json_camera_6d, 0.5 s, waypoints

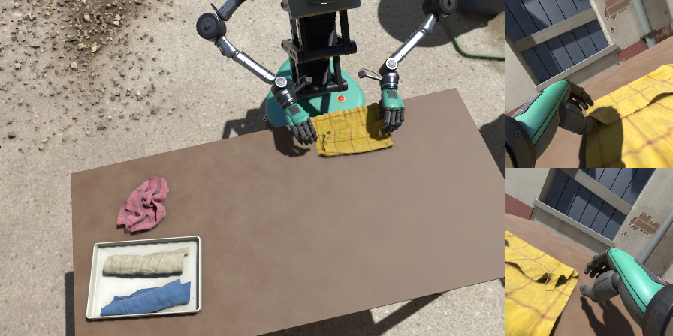R 214 -110 1482, 44 79 43, 17 40 -90, 22, tips 15 28 124, 21 65 125, 4 66 125, -13 66 121, -28 68 110. L 475 -149 1497, -9 90 43, -6 -43 90, 23, tips 15 -28 124, 21 -66 125, 4 -66 126, -13 -66 122, -28 -68 109. Base. Camera 2154, -7 -42 -91
{"right": {"position": [0.214, -0.110, 1.482], "rotation": [0.881, -0.471, -0.039, 0.172, 0.397, -0.902], "gripper": 0.022, "thumb": [0.015, 0.028, 0.124], "index": [0.021, 0.065, 0.125], "middle": [0.004, 0.066, 0.125], "ring": [-0.013, 0.066, 0.121], "little": [-0.028, 0.068, 0.110]}, "left": {"position": [0.475, -0.149, 1.497], "rotation": [-0.994, -0.050, -0.094, -0.063, -0.433, 0.899], "gripper": 0.023, "thumb": [0.015, -0.028, 0.124], "index": [0.021, -0.066, 0.125], "middle": [0.004, -0.066, 0.126], "ring": [-0.013, -0.066, 0.122], "little": [-0.028, -0.068, 0.109]}, "base": [0.000, 0.000, 0.000]}

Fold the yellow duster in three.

{"right": {"position": [0.214, -0.110, 1.482], "rotation": [0.881, -0.471, -0.039, 0.172, 0.397, -0.902], "gripper": 0.022, "thumb": [0.015, 0.028, 0.124], "index": [0.021, 0.066, 0.125], "middle": [0.004, 0.066, 0.125], "ring": [-0.013, 0.065, 0.122], "little": [-0.028, 0.068, 0.110]}, "left": {"position": [0.474, -0.150, 1.495], "rotation": [-0.994, -0.050, -0.094, -0.063, -0.433, 0.899], "gripper": 0.023, "thumb": [0.015, -0.028, 0.124], "index": [0.021, -0.066, 0.125], "middle": [0.004, -0.066, 0.126], "ring": [-0.013, -0.066, 0.122], "little": [-0.028, -0.068, 0.109]}, "base": [0.000, 0.000, 0.000]}
